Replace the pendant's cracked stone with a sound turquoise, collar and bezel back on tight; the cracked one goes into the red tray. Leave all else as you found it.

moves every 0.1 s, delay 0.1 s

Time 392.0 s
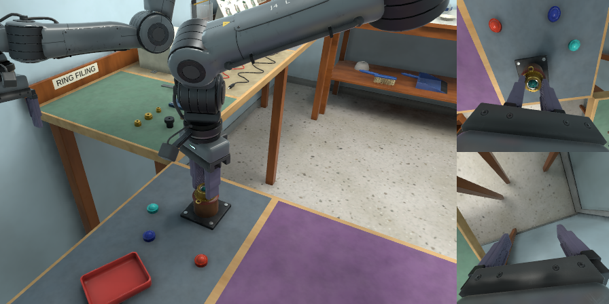C534 R369609428503599484443488419094e447562477 L485616384500600500426500567032e551518369

L500499498500446500500e503507503
L500499498500446500500e501501501
L501499498499446500500e499498499
L501499498499446500500e499499499
L501499498500447500500e499498499
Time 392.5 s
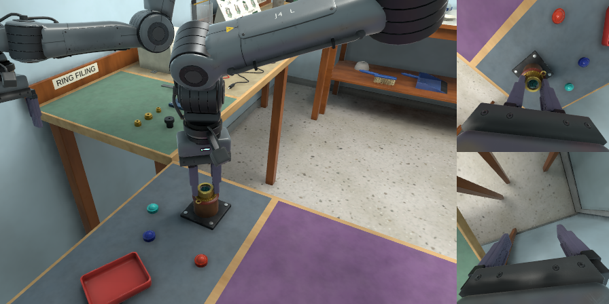C534 R369609428503599484443488419094e447562477 L485616385500600500404500470032e552521370

L501499498500447500500e499498499
L501499498500446500500e500500500
L501499499500446499500e500501501
L501499499500446499500e500500500
L501499499500446500500e499497499
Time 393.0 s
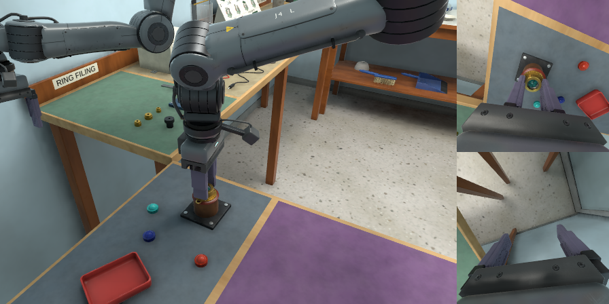C534 R369609428503599484443488419094e447562477 L485616384500600500477500403032e552521370

L501499499500447500500e500498499
L501499499500447500500e500498499
L501499499500446500500
L501499500500458500500
L501499500500481500500
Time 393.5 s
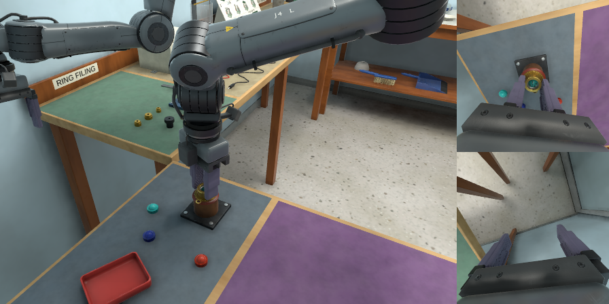C534 R369609428503599484443488419094e447562477 L485616384500600500572500430032e552522370

hold
L501499500500500500500
hold
hold
L501499500500501500510
L501499500500501500509
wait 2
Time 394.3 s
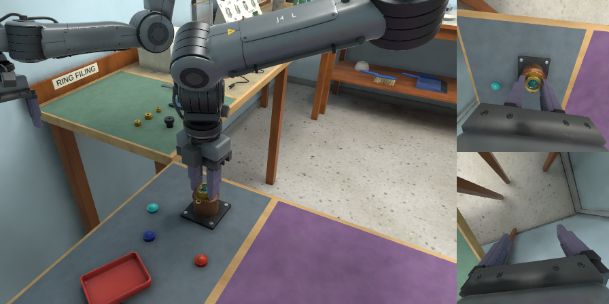C534 R369609428503599484443488419094e447562477 L485616384500600500583500444032e553524371

hold
hold
L499500501501512500500e497494497
L499500501501533500500
L500500500500548500500
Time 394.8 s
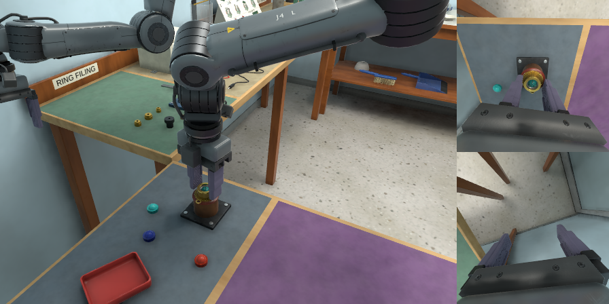C534 R369609428503599484443488419094e447562477 L485616384500600500574500432041e553522370

L500500500500552500500
L500500500500552500500e492484495
L500500500500552500500
L500500500500552500500
L500500501500553500500
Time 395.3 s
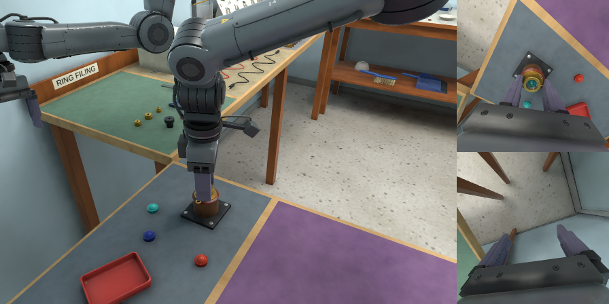C534 R369609428503599484443488419094e447562477 L485616384500600500483500401041e549515368

L500500500500552500500e491482497
L500500500500552500500
L499500500500552500500
L500500501500552500500
L500500500500552500500e489482500
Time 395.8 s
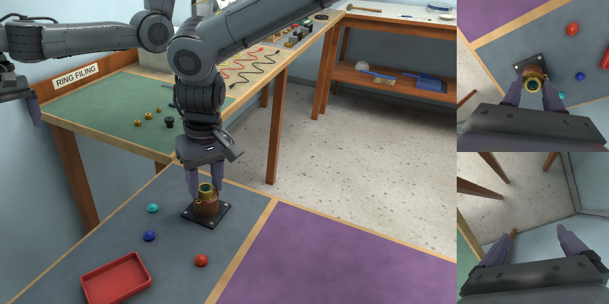C534 R369609428503599484443488419094e447562477 L485616384500600500408500462041e544506367

L500500500500552500500
L500500500500552500500
L500500500500552500500e497494500
L500500499500552500500e502500499
L500500500500552500500e500500500
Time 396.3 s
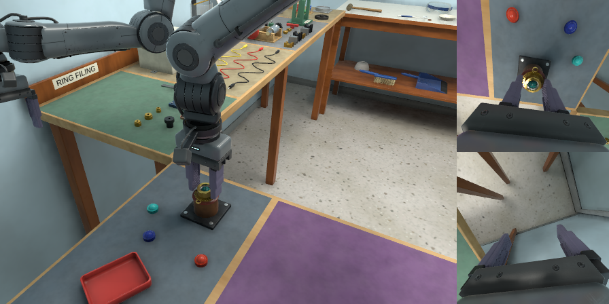C534 R369609428503599484443488419094e447562477 L485616384500600500418500557041e539499367

L499500500500552500500e500497500
L499500500500552500500e500500500
L500500500500552500500e501503500
L501500500500552500500e500501500
L500500500500553500500e499498500
